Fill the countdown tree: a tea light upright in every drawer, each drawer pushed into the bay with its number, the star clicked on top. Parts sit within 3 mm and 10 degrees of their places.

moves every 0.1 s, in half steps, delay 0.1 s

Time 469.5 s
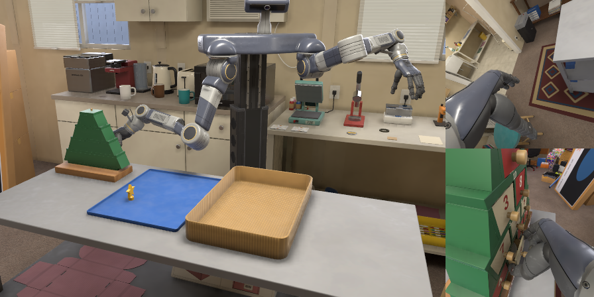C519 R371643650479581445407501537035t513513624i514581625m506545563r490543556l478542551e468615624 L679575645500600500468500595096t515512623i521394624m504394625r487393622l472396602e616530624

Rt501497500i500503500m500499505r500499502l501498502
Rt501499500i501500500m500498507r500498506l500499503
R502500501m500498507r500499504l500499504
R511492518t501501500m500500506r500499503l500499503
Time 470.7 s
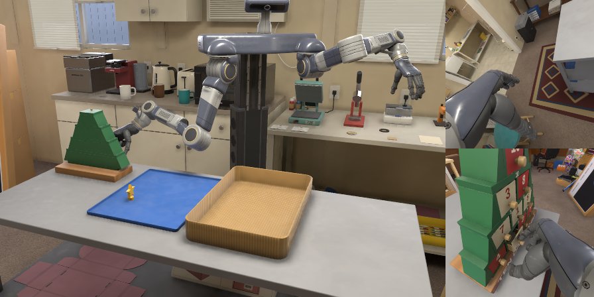C519 R381640652488581443402500521036t515511624i515582625m506543574r490541565l479539560e469618628 L679575645500600500468500595096t515512623i521394624m504394625r487393622l472396602e616530624

R495500481
R495500483r500499501
R496502486
R497502490
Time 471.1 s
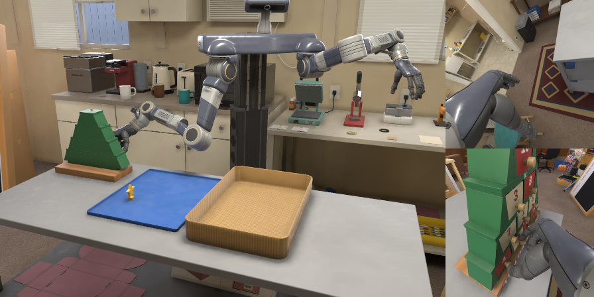C519 R380640649488581442402500521036t515511624i515582625m506543574r490540566l479539560e470617627 L679575645500600500468500595096t515512623i521394624m504394625r487393622l472396602e616530624

hold
hold
R508498514t500508500i500492500
R521494532t500512500i500488500
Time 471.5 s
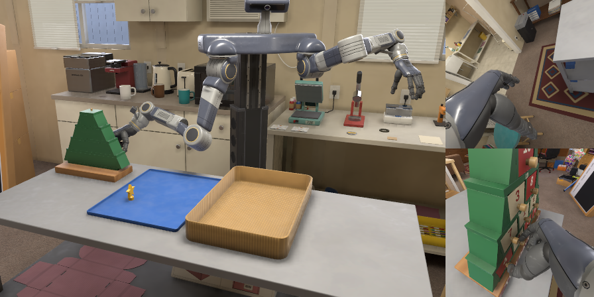C519 R379640648488581442402500521036t515511624i515581625m506543574r490540566l479539560e470617627 L679575645500600500468500595096t515512623i521394624m504394625r487393622l472396602e616530624

R544492528506500498500t500512500i500488500
R569492511512502497500t500510500i500495500
R575492485514502496500t500502500i500495500
R570492465514500496500t500502500e580516498
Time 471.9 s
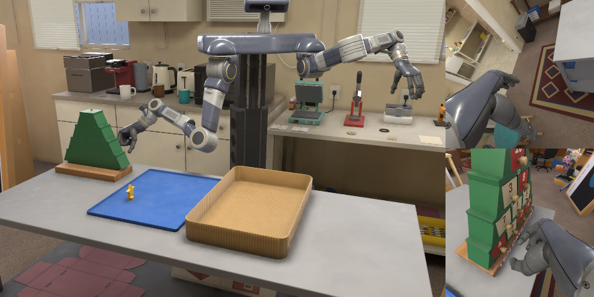C519 R393638652488585448402500522016t515525624i515569625m506543574r490540566l479539560e482622630 L679575645500600500468500595096t515512623i521394624m504394625r487393622l472396602e616530624

R563494448515500496500i500497500e568490458
R558496429517502495500t501510498i502491498m500500499r500501498l500500498e569470430
R550498413519502493500t500501500i500498500m500500501r500501500l500500499e580466440
R541498403521502493500t501507498i501492498m500500499r500500499l500500499e578466457
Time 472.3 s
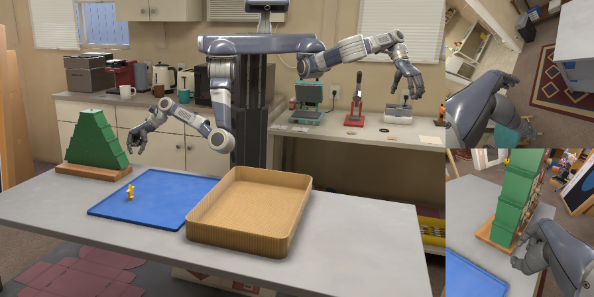C519 R404637641490590458403500523008t515529624i516563625m506543573r490540565l479539559e494619621 L679575645500600500468500595096t515512623i521394624m504394625r487393622l472396602e616530624

R530498399519502495500t500498501i499504501m500500501r500500501l500500501e568462460
R519500398517502495500
R513500398517502494500
R508500397517500495500
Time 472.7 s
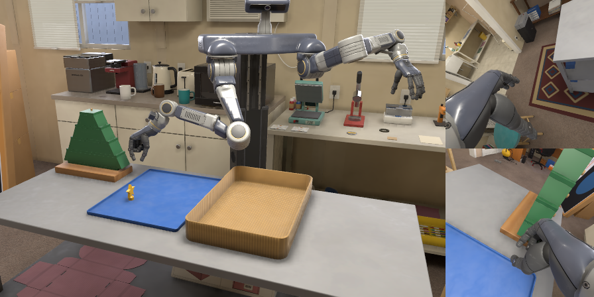C519 R410636619493596471403500525010t515529624i515565625m506543574r490540566l478539560e510610611 L679575645500600500468500595096t515512623i521394624m504394625r487393622l472396602e616530624

R506500397517500495500
R506498397517502495500
R504498398517502495500
R503500402518502497500
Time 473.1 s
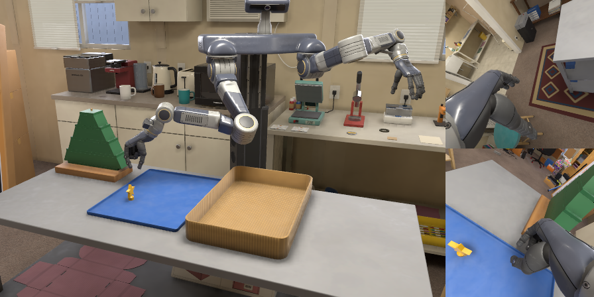C519 R411636597497599484403501526011t515528624i515565625m506543575r490541566l478539560e515601604 L679575645500600500468500595096t515512623i521394624m504394625r487393622l472396602e616530624

R503500408516502498500
R503500417514502496500
R502500429512502497500e479474476
R503502441510500497500
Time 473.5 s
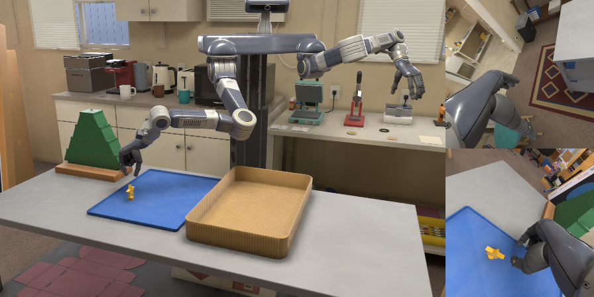C519 R412635578499600496404500527011t515528624i515565625m506543575r490541566l478539560e513595598 L679575645500600500468500595096t515512623i521394624m504394625r487393622l472396602e616530624

R504502458506500498500
R501500479
hold
R502502499500500500500
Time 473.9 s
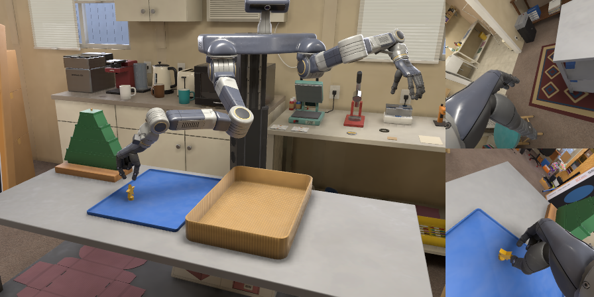C519 R412635571500600500404500528011t515528624i515565625m506543575r490541566l478539560e510592596 L679575645500600500468500595096t515512623i521394624m504394625r487393622l472396602e616530624

hold
R501512498
R499532498
R500546500500502500500
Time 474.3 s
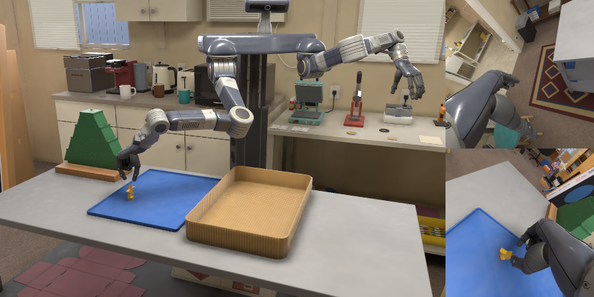C519 R412638571500600500404500528011t515528624i515565625m506543575r490541566l478539560e509594596 L679575645500600500468500595096t515512623i521394624m504394625r487393622l472396602e616530624

R499546498
R499538498
R501532498
R502522499
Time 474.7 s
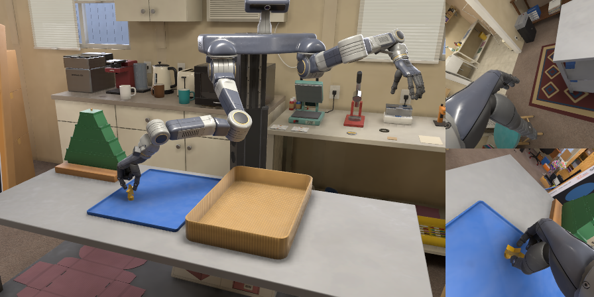C519 R412646571500600500404500528011t515528624i515565625m506543575r490541566l478539560e508597598 L679575645500600500468500595096t515512623i521394624m504394625r487393622l472396602e616530624

hold
R501504498
hold
hold
Rt499506500i500495500
